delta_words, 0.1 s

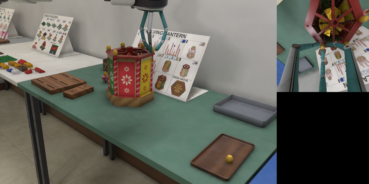R 57 220 1061, 0 100 0, 24 0 97, 26, tips 0 -20 199, 16 10 199, -17 9 199. Base. Camera 448, 0 36 93, 100 -1 0

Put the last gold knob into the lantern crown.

R right 3 up 19 near 6 open 12t500495500i506503500m496503500 B500500500
